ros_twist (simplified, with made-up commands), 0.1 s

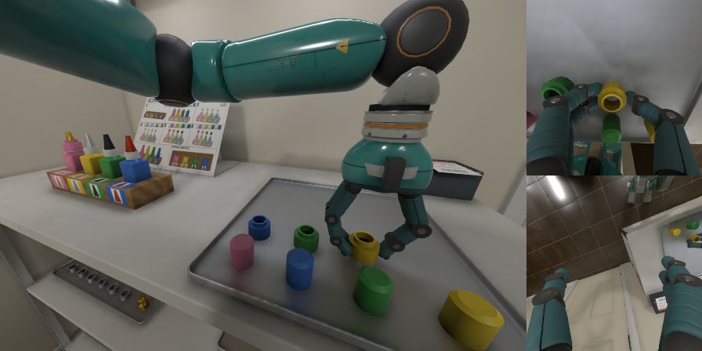R 398 -316 367, 0 0 -100, 0 100 0, 126, tips 0 -75 146, 12 74 147, -12 74 147. L 426 72 31, 0 -1 -100, 31 -95 1, 30, tips 0 23 145, 12 -24 146, -12 -24 146. Base. Head 39 20. Camera 180 59 206, 73 59 -34, 63 -78 0

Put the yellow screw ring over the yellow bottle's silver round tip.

right_twist: {linear: {x: 0.000, y: 0.000, z: 0.000}, angular: {x: 0.00, y: 0.00, z: 0.00}}
right_gripper: {position: 0.126}
right_thumb: {thumb_x: 0.000, thumb_y: 0.000, thumb_z: 0.000}
right_index: {index_x: 0.000, index_y: 0.000, index_z: 0.000}
right_middle: {middle_x: 0.000, middle_y: 0.000, middle_z: 0.000}
left_twist: {linear: {x: -0.033, y: 0.122, z: 0.149}, angular: {x: 0.06, y: 0.05, z: 0.44}}
left_gripper: {position: 0.015}
left_thumb: {thumb_x: 0.000, thumb_y: 0.000, thumb_z: 0.000}
left_index: {index_x: 0.000, index_y: 0.000, index_z: 0.000}
left_middle: {middle_x: 0.000, middle_y: 0.000, middle_z: 0.000}
cmd_vel: {linear: {x: 0.000, y: 0.000}, angular: {z: 0.00}}
head: {pan: 0.00, tilt: 0.00}
